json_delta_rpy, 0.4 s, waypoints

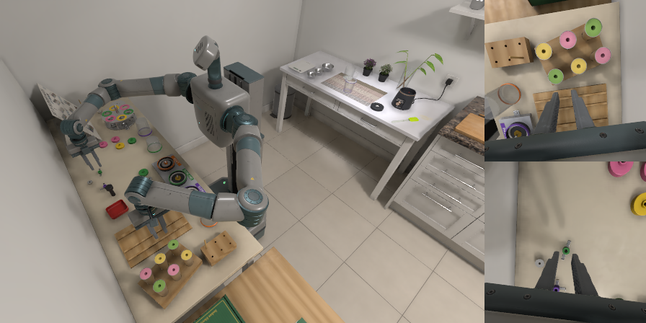R 665 -280 61, 0 0 -100, -100 0 0, 28. L 580 358 177, 0 0 -100, 100 0 0, 27. Base. Camera 632 909 1048, -44 -53 -72, -78 63 0

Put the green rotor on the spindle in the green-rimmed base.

{"right": {"position": {"x": -2.0, "y": -3.0, "z": -45.0}, "rotation": {"roll": 0.1, "pitch": -0.1, "yaw": 0.0}}, "left": {"position": {"x": 0.0, "y": -2.6, "z": -0.1}, "rotation": {"roll": 0.1, "pitch": 0.0, "yaw": 0.0}}, "base": {"forward": -0.1, "left": -0.1, "turn_left": 0.0}}
